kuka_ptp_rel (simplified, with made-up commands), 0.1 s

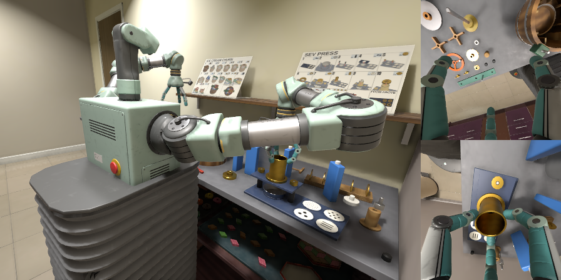R joints 122 71 -104 119 -116 123 -146, 375 -365 961, 0 0 -100, 89 -46 0, 51, tips 0 -33 146, 29 17 146, -29 17 146. L joints 133 42 -114 80 -105 127 -100, 501 308 1095, 0 0 -100, 0 -100 0, 142, tips 0 82 147, 71 -41 147, -71 -41 147. Torso joints 248. Base. Camera -304 -548 1213, 77 57 -28, 60 -80 4

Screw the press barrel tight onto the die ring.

R: PTP_REL {A1 -1.26, A2 0.08, A3 1.47, A4 0.05, A5 -0.60, A6 0.65, A7 11.94}
R: GRIP(35.9)
L: PTP_REL {A1 -0.02, A2 -0.02, A3 -0.01, A4 -0.05, A5 0.00, A6 0.00, A7 -0.03}
